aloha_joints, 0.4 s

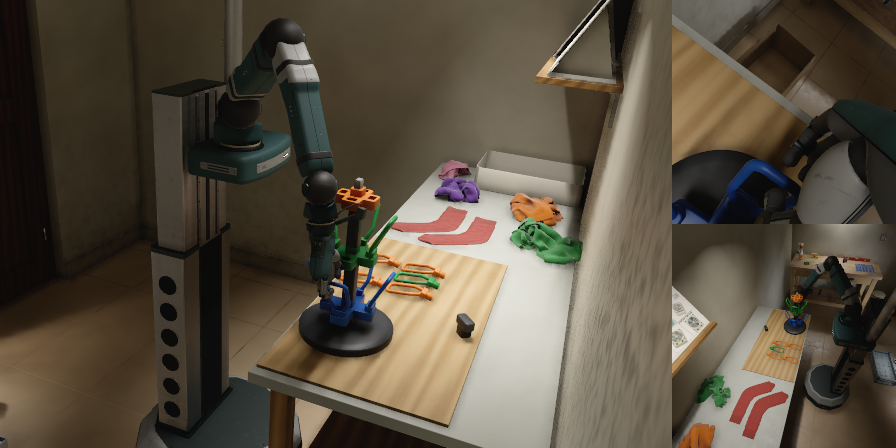R joints 40 45 103 22 56, 484 -305 1034, 17 51 -85, 0 -86 -51, 14, tips 17 26 107, 17 68 108, 6 43 73. Torso joints 848. Base. Camera 906 -1514 1727, -31 87 -39, 93 36 7
[0.693, 0.779, 1.800, 0.384, 0.974, 0.15, 0.017, 0.026, 0.107, 0.017, 0.068, 0.108, 0.006, 0.043, 0.073, 0.848, 0.000, 0.000, 0.000]

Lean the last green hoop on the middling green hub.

[0.695, 0.787, 1.689, 0.513, 0.868, 0.15, 0.017, 0.026, 0.107, 0.017, 0.068, 0.108, 0.006, 0.043, 0.074, 0.848, 0.000, 0.000, 0.000]
